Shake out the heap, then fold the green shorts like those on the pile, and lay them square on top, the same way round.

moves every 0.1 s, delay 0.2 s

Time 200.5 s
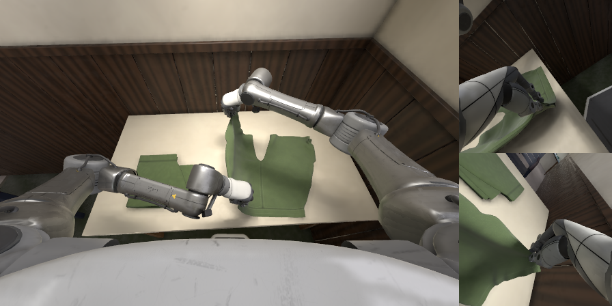C557 R510641394506595529400504508000t518546634i525558636m508553636r489551631e596589320 L519658293505600500400505495000t517458635i526446636m503449635r488449631e404609299

R528486499500500499500t505536480 L518491498t505460479
R529487498t505536480e520488496 L518492498500499502500t505460479
R529488498500500499500t505536480e520487496 L518493498t505460479
R529490499t505536480 L519493499500500502500t505460479
R530492499499501499500t505536480 L519494499500500502500t505460479
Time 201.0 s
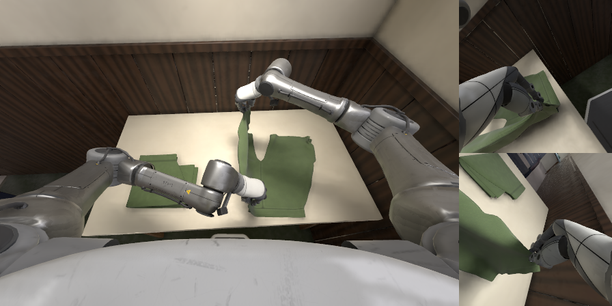C557 R527632394508595529400506508000t518547634i525558636m508553636r489551631e608584318 L529652293501600500400501494000t517458635i526446636m503449635r488449631e416609306

R530493498t504534482i495477489m498488494 L519496499t505460479
R530494498500500499500t503527487i496481492m498490495 L519496498500499501500t505460479
R530495499500500498500t502519492i497486494m499493496 L518496498500499502500t505460479
R530496499t502517493i496488495m501493497 L518497498t505460479
R529497498t502517494 L518498499501500501500t505460479
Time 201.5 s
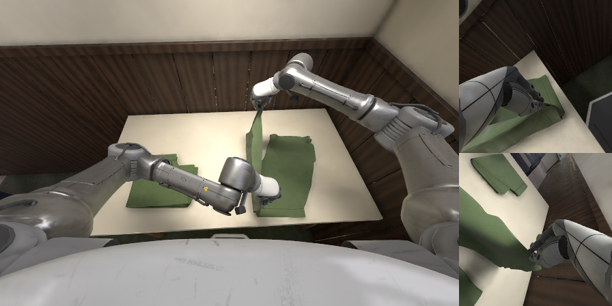C557 R544629393509595529401507508000t518546634i529557636m506553636r489551631e619579313 L540650293498600499400498494000t517458635i526446636m503449635r488449631e429610310

R529499498500501499500t502517494 L519499499500500502500t505460479
R530500498t502517493 L519500498500500502500t505460479e523495506
R529502498500500499500t502517493 L518501498t505460479
R525502499500500499500t502517493 L515501499500500501500t505460479
R520502499t502517493 L512501499500499501500t505460479
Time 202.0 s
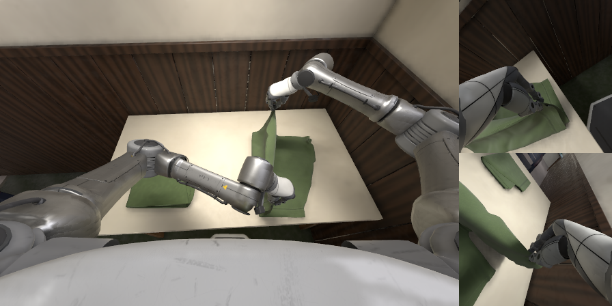C557 R559629393511595528401508509000t518546634i527558636m506553636r489551631e628576307 L549650293495600499400495494000t517458635i526446636m503449635r488449631e442609313

R515501499500500499500t502517493 L509500499t505460479
R509501498t502517493 L505500499t505460479
Rt502517493 L502500499500500500500t505460479
R500499499t502517493 Lt505460479
Rt502517493 L499499499t505460479
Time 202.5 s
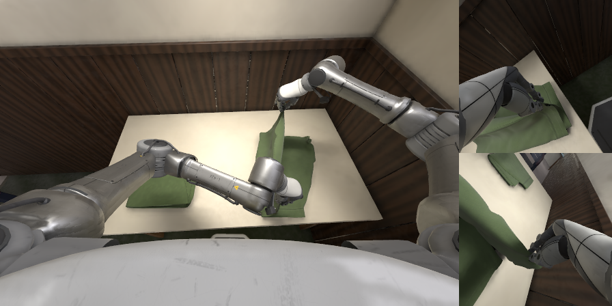C557 R570631393512595528401509509000t518546634i527558636m506553636r489551631e632575304 L556651293493600499400493493000t517458635i526446636m503449635r488449631e449609313

R499498499t502517493 Lt505460479
Rt502517493 Lt505460479
Rt502517493 Lt505460479
R497498499t502517493 Lt505460479
Rt502517493 Lt505460479
Rt502517493 Lt505460479
Rt502517493 Lt505460479
